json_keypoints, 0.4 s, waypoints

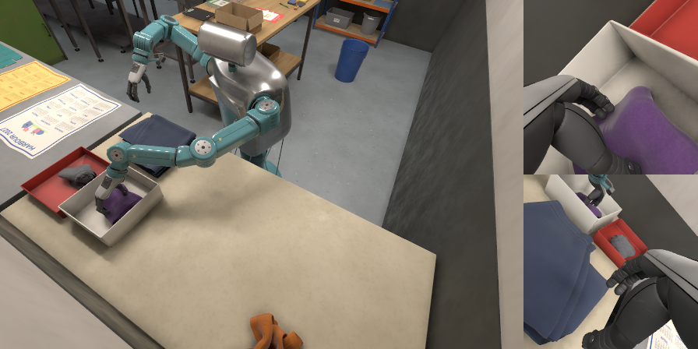R 484 -241 973, 3 2 -100, 85 53 4, 67, tips 15 6 124, 22 88 125, 4 88 126. L 767 164 832, 0 -1 -100, -90 -43 0, 74, tips 15 -1 124, 21 -90 125, 4 -90 125. Base. Camera 632 863 1684, -40 -47 -79, -82 57 7
{"right": {"points": [480.7, -243.5, 1092.9, 447.1, -263.9, 971.4, 521.3, -217.8, 974.5], "thumb": [14.8, 5.8, 124.3], "index": [21.6, 88.2, 125.5], "middle": [4.0, 88.2, 125.6]}, "left": {"points": [766.3, 165.0, 952.3, 724.4, 144.2, 832.3, 809.0, 184.3, 832.3], "thumb": [15.2, -1.5, 124.5], "index": [21.3, -89.9, 125.2], "middle": [3.7, -90.4, 125.4]}, "base": [0.0, 0.0, 0.000]}

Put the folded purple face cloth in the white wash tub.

{"right": {"points": [481.0, -243.5, 1092.8, 447.1, -264.0, 971.3, 521.8, -217.6, 974.4], "thumb": [14.9, 6.2, 124.3], "index": [21.5, 87.6, 125.4], "middle": [4.0, 88.0, 125.6]}, "left": {"points": [766.1, 164.8, 950.2, 719.4, 141.8, 830.1, 814.1, 186.7, 830.4], "thumb": [14.9, 3.2, 124.2], "index": [21.4, -93.6, 125.3], "middle": [3.9, -93.9, 125.4]}}
